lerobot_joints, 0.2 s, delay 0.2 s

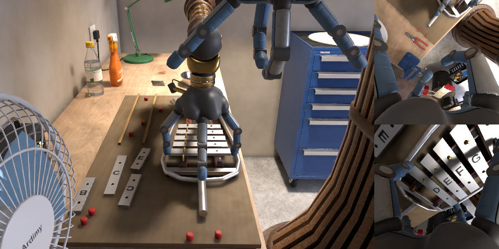R joints 6 62 -100 93 61 -82 -89, 509 170 51, 1 0 -100, -100 -1 -1, 154, tips 0 -86 180, 146 0 158, 0 88 179, -146 0 158. L joints -90 -67 102 140 83 -115 136, 416 414 338, 0 0 -100, 0 -100 0, 36, tips 0 28 163, 146 0 158, 0 -28 163, -146 0 157. Torso joints 525. Base. Camera 534 932 499, 1 -90 -44, -100 -1 0
{"right_j1.pos": 6.0, "right_j2.pos": 62.4, "right_j3.pos": -100.0, "right_j4.pos": 93.1, "right_j5.pos": 60.8, "right_j6.pos": -82.2, "right_j7.pos": -89.0, "right_grip.pos": 79, "right_thumb_x.pos": 0.0, "right_thumb_y.pos": -85.9, "right_thumb_z.pos": 180.2, "right_index_x.pos": 145.9, "right_index_y.pos": 0.0, "right_index_z.pos": 157.5, "right_middle_x.pos": 0.1, "right_middle_y.pos": 87.7, "right_middle_z.pos": 179.4, "right_ring_x.pos": -145.6, "right_ring_y.pos": 0.0, "right_ring_z.pos": 158.0, "left_j1.pos": -90.3, "left_j2.pos": -66.5, "left_j3.pos": 101.9, "left_j4.pos": 140.1, "left_j5.pos": 82.9, "left_j6.pos": -115.2, "left_j7.pos": 136.3, "left_grip.pos": 18, "left_thumb_x.pos": 0.0, "left_thumb_y.pos": 27.7, "left_thumb_z.pos": 162.9, "left_index_x.pos": 146.0, "left_index_y.pos": 0.0, "left_index_z.pos": 157.6, "left_middle_x.pos": 0.0, "left_middle_y.pos": -27.8, "left_middle_z.pos": 162.7, "left_ring_x.pos": -146.2, "left_ring_y.pos": 0.0, "left_ring_z.pos": 157.3, "t1.pos": 524.7, "forward.pos": 0.0, "left.pos": 0.0, "turn_left.pos": 0.0}

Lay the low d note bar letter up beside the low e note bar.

{"right_j1.pos": 6.1, "right_j2.pos": 62.5, "right_j3.pos": -99.8, "right_j4.pos": 93.3, "right_j5.pos": 61.0, "right_j6.pos": -82.5, "right_j7.pos": -88.9, "right_grip.pos": 83, "right_thumb_x.pos": 0.0, "right_thumb_y.pos": -89.2, "right_thumb_z.pos": 180.4, "right_index_x.pos": 146.5, "right_index_y.pos": 0.0, "right_index_z.pos": 157.5, "right_middle_x.pos": 0.1, "right_middle_y.pos": 92.6, "right_middle_z.pos": 179.6, "right_ring_x.pos": -146.7, "right_ring_y.pos": 0.0, "right_ring_z.pos": 157.7, "left_j1.pos": -90.3, "left_j2.pos": -66.5, "left_j3.pos": 101.9, "left_j4.pos": 140.1, "left_j5.pos": 82.9, "left_j6.pos": -115.2, "left_j7.pos": 136.3, "left_grip.pos": 18, "left_thumb_x.pos": 0.0, "left_thumb_y.pos": 27.7, "left_thumb_z.pos": 162.9, "left_index_x.pos": 146.4, "left_index_y.pos": 0.0, "left_index_z.pos": 157.0, "left_middle_x.pos": 0.0, "left_middle_y.pos": -28.5, "left_middle_z.pos": 162.6, "left_ring_x.pos": -146.1, "left_ring_y.pos": 0.0, "left_ring_z.pos": 157.4, "t1.pos": 524.7, "forward.pos": 0.0, "left.pos": -0.1, "turn_left.pos": 0.0}
